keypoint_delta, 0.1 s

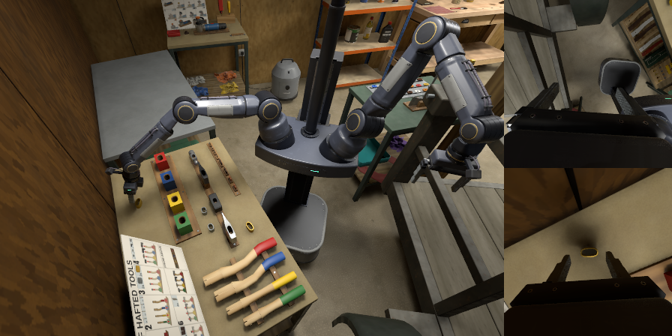R -563 935 677, -27 96 -3, -12 0 99, 67. L 592 630 496, 0 100 0, -95 0 31, 110. Base. Camera 1746, 0 74 67, 100 1 0

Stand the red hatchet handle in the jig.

R496501501498499501502500501 L500500500 B500500500
